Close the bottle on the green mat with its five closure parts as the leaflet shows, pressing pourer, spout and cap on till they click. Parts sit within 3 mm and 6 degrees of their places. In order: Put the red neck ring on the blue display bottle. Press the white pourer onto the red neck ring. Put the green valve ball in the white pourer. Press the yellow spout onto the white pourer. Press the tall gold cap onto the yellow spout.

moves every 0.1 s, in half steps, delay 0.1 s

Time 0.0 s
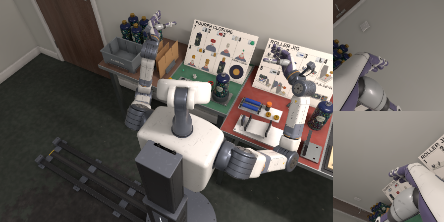C551 R605698492419487557557505582096t515488623i521606624m504606625r487607622l472604602e613769395 L486678543576491565565504424096t515512623i521394624m504394625r487393622l472396602e449765494

hold
R500494500 L500494500
R500480500e500480500 L500480500e500480502
R500462500e500462500 L500462500e500462500
R500452498e500450498 L500452500e500452498
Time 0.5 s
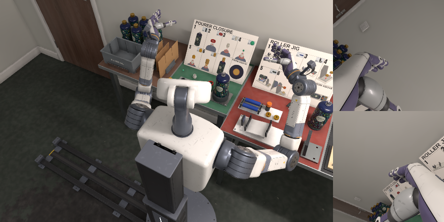C551 R605696492419487557557505582096t515488623i521606624m504606625r487607622l472604602e613768395 L486675543576491565565504424096t515512623i521394624m504394625r487393622l472396602e449764494

R500454498e500454498 L500454498e500454498
R500462500e498462498 L500462500e500462498
R500480502 Le500478498
hold
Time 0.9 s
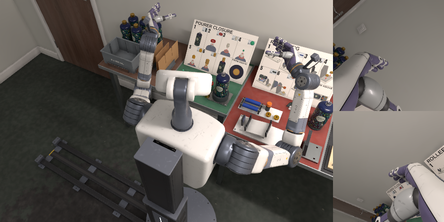C551 R605687492419487557557505582096t515488623i521606624m504606625r487607622l472604602e613759395 L486667543576491565565504424096t515512623i521394624m504394625r487393622l472396602e449755494

L500500500
hold
hold
hold
hold
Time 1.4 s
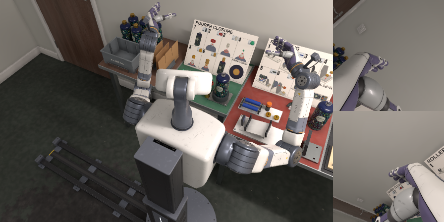C551 R605687492419487557557505582096t515488623i521606624m504606625r487607622l472604602e613758395 L486667543576491565565504424096t515512623i521394624m504394625r487393622l472396602e449754494

Li498500500m500512501r500507501l500501500
Li496500500m500543488r500533498l502518507
Li495500500m501558464r502561474l505549500
Lm502544455r502555453l507562474
Li498500500m502520465r504531452l505544455
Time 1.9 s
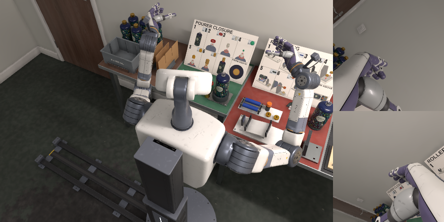C551 R605687492419487557557505582096t515488623i521606624m504606625r487607622l472604602e613758395 L486667543576491565565504424082t515512623i517394624m504437612r486430618l473417609e449754494

Lm501505485r502507473l503515461
Lm500502493l501500480
Lm500500496r500500495
L507516503499504504500t500490501i500510501m500500497r500499495l501500496
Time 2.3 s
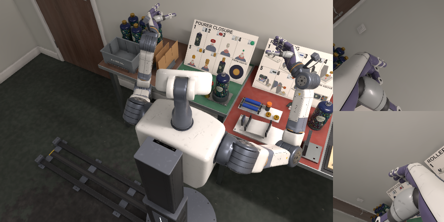C551 R605687492419487557557505582096t515488623i521606624m504606625r487607622l472604602e613758395 L486667543576491565565504424072t515512623i516395624m506457578r490460571l478461563e449754494

L518548507496510511500t500488501i500511501l500500498
L527580511493514518500t500486501i500514501
L533600514492518524500t500488500i500513500e459554453
L533604514492520524500t500487500i500513500e452548450
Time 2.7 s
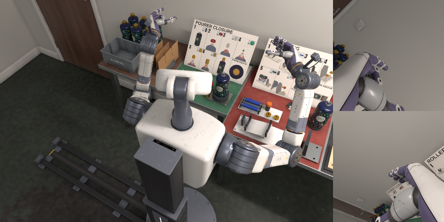C551 R605687492419487557557505582096t515488623i521606624m504606625r487607622l472604602e613758395 L489675544579497561561506421054t515500624i516406625m506456575r490459566l479461560e447759490

L535608512491522526500t500487500i500511500
L533606512490522524500t500490500i500509500m500500499
L535608512491520526500t500498500i500503500
L535606512490520524500t500498500i500505500
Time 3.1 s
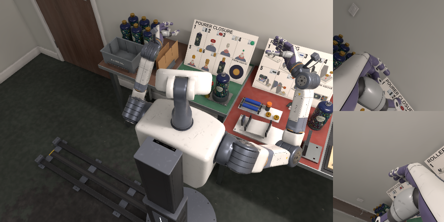C551 R605687492419487557557505582096t515488623i521606624m504606625r487607622l472604602e613758395 L496696546586515549548511413032t515485624i516422625m506456575r490459566l479461560e438768480

L535608512491520526500t501482497i501519496m500500498r500500498l500500498e459516465
L535608512490522524500t500496500i500504500m500500501r499500500l501500500e458510471
L535608512491522526500t499503500i499493500m500500501r500500501l500500501
L537606511490520524500t499510501i499487502l500500501
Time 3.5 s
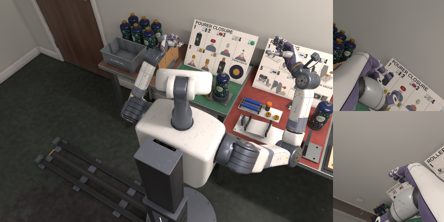C551 R605687492419487557557505582096t515488623i521606624m504606625r487607622l472604602e613758395 L503718548588532535533512406014t516474623i516435624m506457573r490460565l479461558e431772473

L537606511493520526500
L539608511492520524500
L541606511491520526500
L543604510490520524500
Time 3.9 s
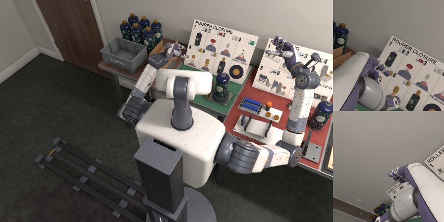C551 R605687492419487557557505582096t515488623i521606624m504606625r487607622l472604602e613758395 L510739550585548521518511402030t515484624i515422626m506457574r490459566l479461560e427772471

L545602510491520526500
L547604510492520524500
L550598509492520524500
L550590509492518522500
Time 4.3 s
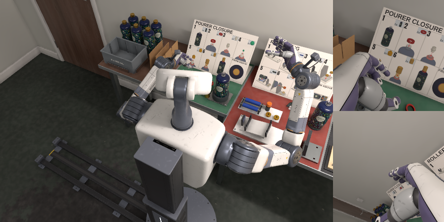C551 R605687492419487557557505582096t515488623i521606624m504606625r487607622l472604602e613758395 L519760551578563506503506400030t515484624i515422626m506457574r490459566l479461560e428771473

L548576507493516520500
L536556506495512515500
L521530502
hold
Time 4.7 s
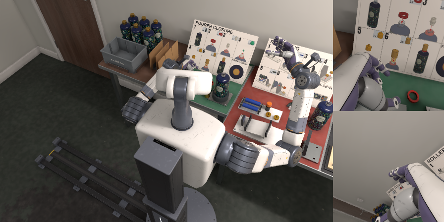C551 R605687492419487557557505582096t515488623i521606624m504606625r487607622l472604602e613758395 L528776552569572494491501400030t515484624i515422626m506457574r490459566l479461560e435770477

hold
hold
L524522496500496500500
L548546493500492500500
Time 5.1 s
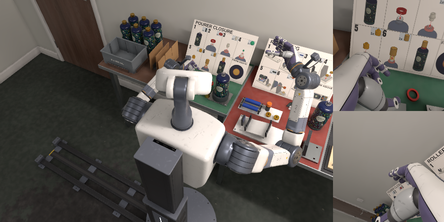C551 R605687492419487557557505582096t515488623i521606624m504606625r487607622l472604602e613758395 L528777552568573494490500400030t515484624i515422626m506457574r490459566l479461560e436770477

L569566487500490500500
L567566489500490500500e557524481
L563564488500492500500
L553556492500494500500
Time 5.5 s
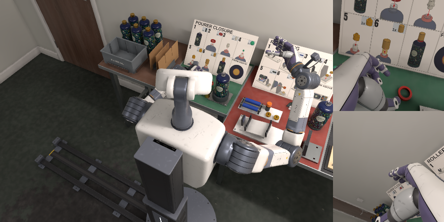C551 R605687492419487557557505582096t515488623i521606624m504606625r487607622l472604602e613758395 L539788551568573497496500400030t515484624i515422626m506457574r490459566l479461560e445775474

L539548493500496500500
L528540495
L514526497
hold
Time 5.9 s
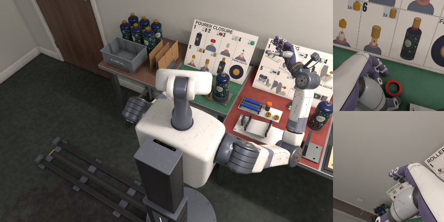C551 R605687492419487557557505582096t515488623i521606624m504606625r487607622l472604602e613758395 L548798550568573499499500400030t515484624i515422626m506457574r490459566l479461560e453778471

L500508500
hold
Li500501500
L502506500
L502502500
Lt499495500i500505500
hold
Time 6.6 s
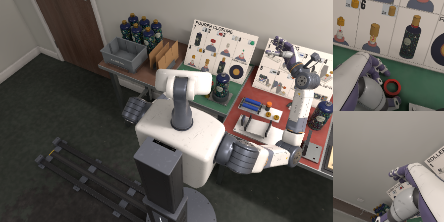C551 R605687492419487557557505582096t515488623i521606624m504606625r487607622l472604602e613758395 L548798550568573499499500400030t516485624i515422626m506457574r490459566l479461560e454778471

L500502500i500505500
Lt499495500i499506500
hold
Lt499496500i499506500
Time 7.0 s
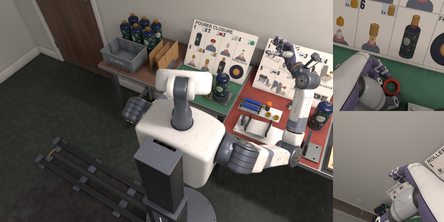C551 R605687492419487557557505582096t515488623i521606624m504606625r487607622l472604602e613758395 L549798550568573499499500400024t516481624i515427626m506457574r490459566l479461560e454778471

Lt500495500i500507500
Lt500499500i500504499
Lt500495499i501508498m500500499r500500499l500500499
Lt500491498i501512497m500500497r500500497l501500497
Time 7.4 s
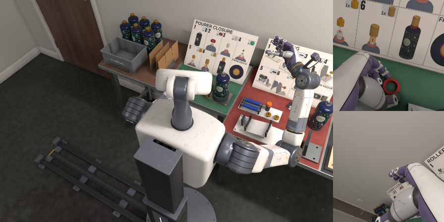C551 R605687492419487557557505582096t515488623i521606624m504606625r487607622l472604602e613758395 L548798550568573499499500400021t515478625i515429626m506457574r490459566l479461560e454778471

Lt500490498
Lt500489498i501512498m500500497r500500497
Lm500500497r500500497l501500498
Lm500500497l500500498
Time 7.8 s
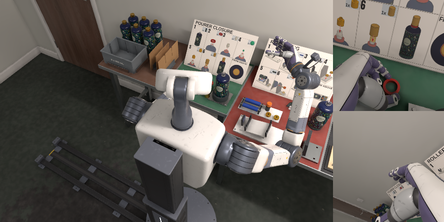C551 R605687492419487557557505582096t515488623i521606624m504606625r487607622l472604602e613758395 L548798550568573499499500400019t516478624i515431626m506456571r491460563l479461557e454778471

Lt500489498i502512497m500500497r500500497l500500498
L500498500m500500497r499500497l500500498
L498474498
L495444497t500491498i501509497m500500497r500499497l500499498
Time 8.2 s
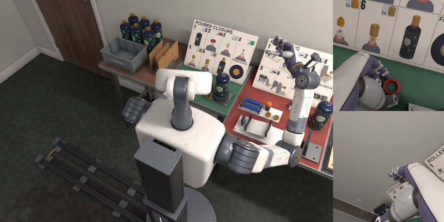C551 R605687492419487557557505582096t515488623i521606624m504606625r487607622l472604602e613758395 L548798550568573499499500400019t516478625i516431626m506456567r490460560l479461554e454778471

L492414487t500493499i500506499r500499498
L487398476i499501500m500499499r500498499l500499499
L485390466t500500501m500499501r500499501l500499500e485486519
L488408468t500499501i500501501m500500510r500501509l500501507e489486518
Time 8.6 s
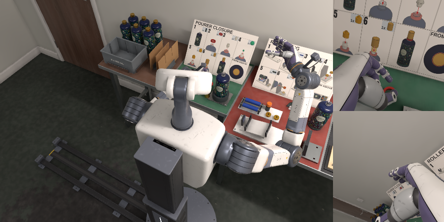C551 R605687492419487557557505582096t515488623i521606624m504606625r487607622l472604602e613758395 L547784547568573499499500400009t515471623i516439624m506456565r490459557l479460552e452776473

L496450480500500500500t500497501i500501501
L499486494t500496500i500502501
Lt499495500i500504500
Lt499495500i500505500
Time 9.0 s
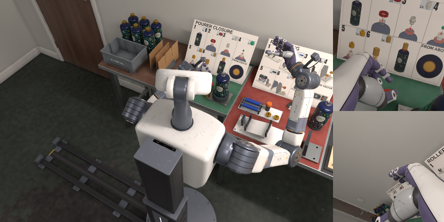C551 R605687492419487557557505582096t515488623i521606624m504606625r487607622l472604602e613758395 L545772543568573500499500400006t515469624i516440625m506456574r490460566l478461559e451775475

L500500500t500496500i501505500
Lt500496500i500505500
Lt500496500i500505500
L500506500t500507500i499496500
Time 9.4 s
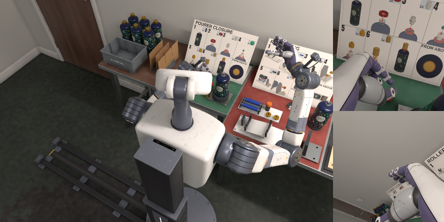C551 R605687492419487557557505582096t515488623i521606624m504606625r487607622l472604602e613758395 L545772543568573500499500400000t515463624i516445626m506456574r490460566l478461559e451775475

L500534500t500520500i499478499
L500562500t500522500i499476499
L500572502t500515500
L501562504
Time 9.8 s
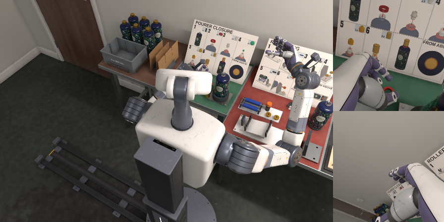C551 R605687492419487557557505582096t515488623i521606624m504606625r487607622l472604602e613758395 L545778543568573499499500400020t515478625i515430625m506456574r490460566l478461559e450776473

L500540502
hold
hold
hold
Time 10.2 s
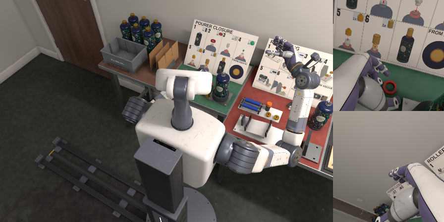C551 R605687492419487557557505582096t515488623i521606624m504606625r487607622l472604602e613758395 L545787544568573499499500400030t515484625i515423625m506456574r490460566l478461559e450778470

L500502502
L504520511
L508540519
L510550522
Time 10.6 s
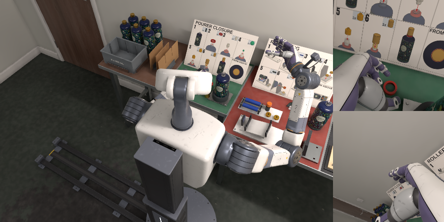C551 R605687492419487557557505582096t515488623i521606624m504606625r487607622l472604602e613758395 L546789545568573500499500400030t515484625i515423625m506456574r490460566l478461559e450778470

L510546521
L507538515
L506528509
L503516504
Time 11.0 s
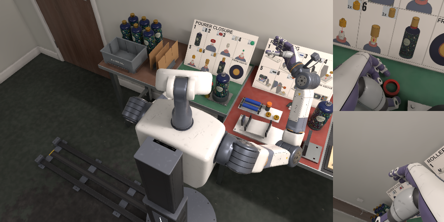C551 R605687492419487557557505582096t515488623i521606624m504606625r487607622l472604602e613758395 L548797548568573499499500400030t515484625i515423625m506456574r490460566l478461559e453778470

L502506502
hold
hold
Lt499494500i500504501
hold
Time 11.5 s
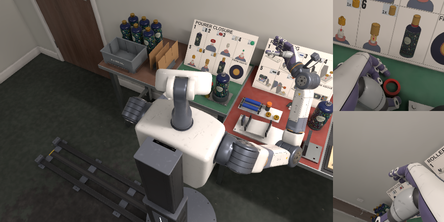C551 R605687492419487557557505582096t515488623i521606624m504606625r487607622l472604602e613758395 L548798549568573499499500400030t516485625i515423625m506456574r490460566l478461559e453778470

Li500504500
Lt499495500i500507500
Lt499495500
Lt499495500i500506500
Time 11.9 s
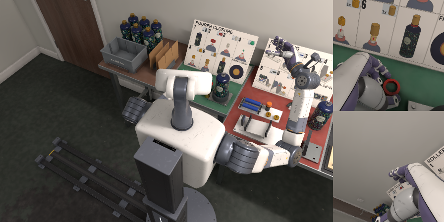C551 R605687492419487557557505582096t515488623i521606624m504606625r487607622l472604602e613758395 L548798549568573499499500400023t516480625i515429626m506456574r490460566l478461559e453778470

Lt499494499i500507499
Lt499495499i500505499
Lt500491498i501509498m500500498r500500498l501500499
Lt499488497i501511497m500500497r500500497l501500497
Lm500500497
Li501512497m500500497r500500497
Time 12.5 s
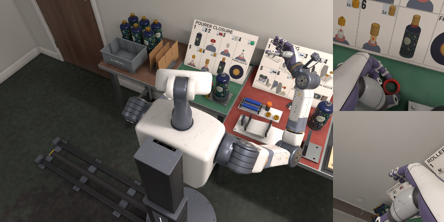C551 R605687492419487557557505582096t515488623i521606624m504606625r487607622l472604602e613758395 L548798549568573500499500400019t516478624i515432626m506456572r490460564l479461557e453778470

Lt500489498m500500497r500500497l500500498
hold
Lm500500497r500500497l500499498
hold
L498488498m500500497r500500497l500499498
L497462496
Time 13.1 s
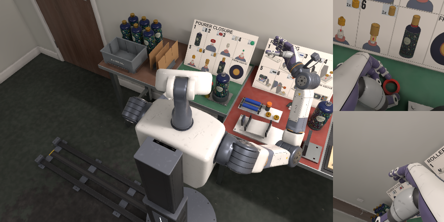C551 R605687492419487557557505582096t515488623i521606624m504606625r487607622l472604602e613758395 L548798549568573500499500400019t516478624i515432625m507456567r490460560l479460554e453778470

L497428493t500490499i501510498m500500497r500499498l500499498e491488518
L493404483t500493499i501506499m500499498
L489394472t500494499i501505499m500499500r499498500l501500500
L485392464i501506499m500500502r499499501l500501501
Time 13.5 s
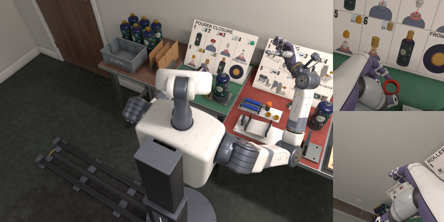C551 R605687492419487557557505582096t515488623i521606624m504606625r487607622l472604602e613758395 L547784546568573500499500400020t515479625i515432626m507455564r490459557l478459552e452777472

L488394456t501492499i501507499
L491396451t501491498i501509498m500500501
L495402442i501510498m500500499r500499499l500499500e506484521
L500404437t501490498i501511497m500500498l501499499
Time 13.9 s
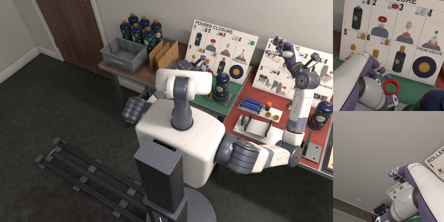C551 R605687492419487557557505582096t515488623i521606624m504606625r487607622l472604602e613758395 L545764538568573500499500400020t515478624i515432626m507456566r490458558l478460553e451775475

L510416433t501489498i502512497m500500498r500499498
L520430435t501488498i502511497m500499498l500500499
L530452445
L539470460t501490498i501509498l500500499
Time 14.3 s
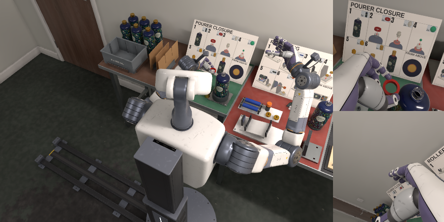C551 R605687492419487557557505582096t515488623i521606624m504606625r487607622l472604602e613758395 L547748525568573500499501400020t515478624i515433625m507455563r490457557l478459552e456772478

L534488475t500494499i500505499l501500500
Lt499499500i499500500m500501501r500500501
L506500497t499501502i499498502m499502511r500503510l501502508
hold
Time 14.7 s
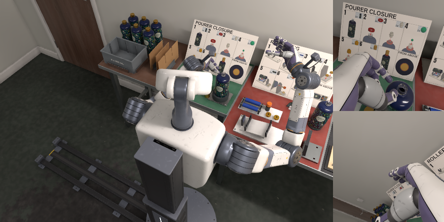C551 R605687492419487557557505582096t515488623i521606624m504606625r487607622l472604602e613758395 L552746521568573500499500400008t515470623i516440624m507455564r490458557l479459552e463771479

Lt500498501i500501501
Lt500495500i501505500m500499503
Lt500494500i501505500l500500501
Lt499495500i500505500
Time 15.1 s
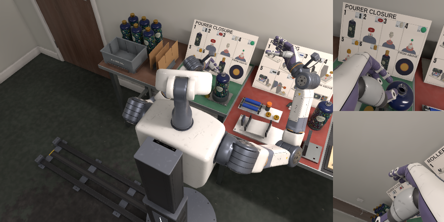C551 R605687492419487557557505582096t515488623i521606624m504606625r487607622l472604602e613758395 L552746521568573500499500400003t515467624i516441625m506456574r490460566l479461559e463771479

Lt499495500i500505500
Lt500495500i500505500
Lt500495500i500505500
Lt500495500
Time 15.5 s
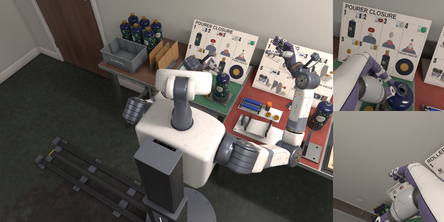C551 R605687492419487557557505582096t515488623i521606624m504606625r487607622l472604602e613758395 L552746521568573500499500400000t515461625i516447626m506456574r490460566l479461560e463771479

Lt501495498i501506498m500500499r500499499
Lt501494498i501506498m500500497r500500497l500500498
Lt501495498i501504499
Lt500495499i500500501m500500499r500500498
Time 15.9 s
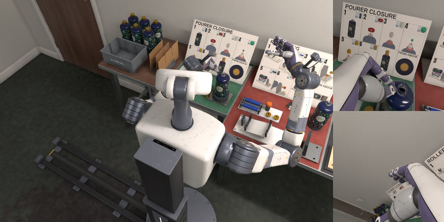C551 R605687492419487557557505582096t515488623i521606624m504606625r487607622l472604602e613758395 L552746521568573500499500400000t515461625i517451625m506456572r490460565l478461559e463771479

Lr500499500l501500500
Lt500493498i500503499
Lm500500499r500499499l500500499
Lt501494498
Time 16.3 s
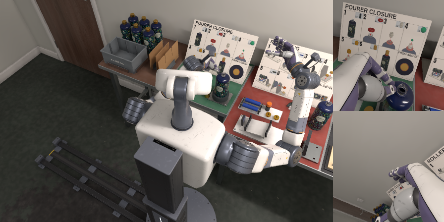C551 R605687492419487557557505582096t515488623i521606624m504606625r487607622l472604602e613758395 L552746521568573500499500400000t514460625i517449625m506456572r490459564l479461558e463771479

Li501503499m500500498
Lt501495498
hold
Lt500497499i500501500m500500501
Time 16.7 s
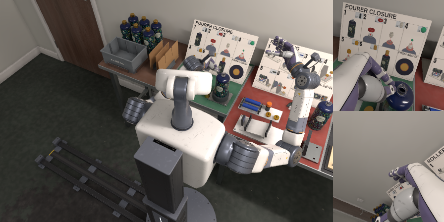C551 R605687492419487557557505582096t515488623i521606624m504606625r487607622l472604602e613758395 L552746521568573500499500400000t515460625i517450625m506456570r490459563l478461557e463771479

Lr500500501l501500501
Lt500496499
Lt501494498i501503499m500500499r500500499l501500500
Ll500499498 E513500
Lm500500498r500500498 E539501
Lt500496499i500501500 E573502
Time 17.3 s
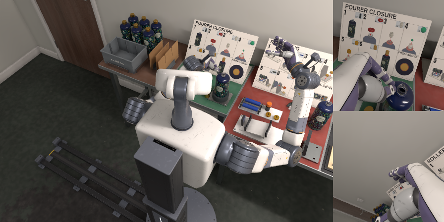C551 R605687492419487557557505582096t515488623i521606624m504606625r487607622l472604602e613758395 L552746521568573500499500400000t515460624i518450625m506456570r490459563l479460557e463771479

Lt500496499m500501500r500500501 E606502
Li500501499m500500501r500500501l500501501 E629503
Lt500495498i500503499m500500501r500500499l501500500 E640503
Lm500500499 E635503
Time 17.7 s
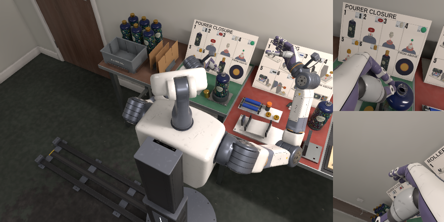C551 R605687492419487557557505582096t515488623i521606624m504606625r487607622l472604602e613758395 L552746521568573500499500400000t514460624i518449626m506457570r490459562l479460556e463771479

Lt500497499i500499500m500500499r500500499 E616502
Lt501496498i501501499m501500500r500500501 E584502
Lm500500501r500500501
Lt501497499i500499500l500500501
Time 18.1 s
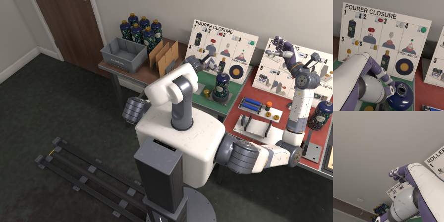C551 R605687492419487557557505582096t515488623i521606624m504606625r487607622l472604602e613758395 L552746521568573500499500400000t514461624i518450625m506456569r490459562l479460556e463771479

Lt501495499i500500499
Lm500500499l500501500
Li500499500r500500499l500500499
Lt500496498i500498500m500500499
Lm500500501r500500501l500500501
